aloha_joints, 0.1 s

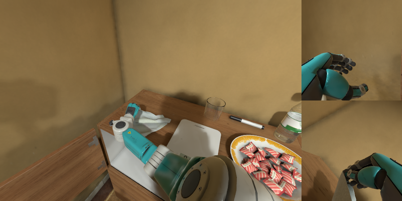R joints 32 28 0 60 -67 -59 93, 402 -465 856, 24 -77 -59, 17 -57 81, 0, tips 10 34 81, 13 37 84, 3 33 84, -8 29 80, -17 30 72. L joints -19 19 5 106 65 3 5, 339 210 792, 76 -44 -47, -64 -63 -44, 35, tips 10 -9 82, 14 -53 83, 2 -54 83, -8 -54 80, -18 -55 72. Torso joints 313. Head -60 33. Camera 91 -78 1223, 42 -73 -55, -87 -50 0
[-0.329, 0.330, 0.084, 1.848, 1.139, 0.053, 0.084, 0.55, 0.010, -0.009, 0.082, 0.014, -0.053, 0.083, 0.002, -0.054, 0.083, -0.008, -0.054, 0.080, -0.018, -0.055, 0.072, 0.553, 0.495, -0.001, 1.045, -1.161, -1.037, 1.615, 0.00, 0.010, 0.034, 0.081, 0.013, 0.037, 0.084, 0.003, 0.033, 0.084, -0.008, 0.029, 0.080, -0.017, 0.030, 0.072, 0.313, -1.046, 0.576]

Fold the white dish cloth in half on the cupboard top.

[-0.329, 0.330, 0.084, 1.847, 1.139, 0.052, 0.084, 0.55, 0.010, -0.009, 0.082, 0.014, -0.053, 0.083, 0.002, -0.053, 0.083, -0.008, -0.053, 0.080, -0.018, -0.055, 0.072, 0.555, 0.493, -0.002, 1.047, -1.161, -1.039, 1.612, 0.00, 0.013, 0.051, 0.073, 0.013, 0.023, 0.078, 0.003, 0.026, 0.080, -0.008, 0.029, 0.080, -0.018, 0.031, 0.072, 0.313, -1.046, 0.577]
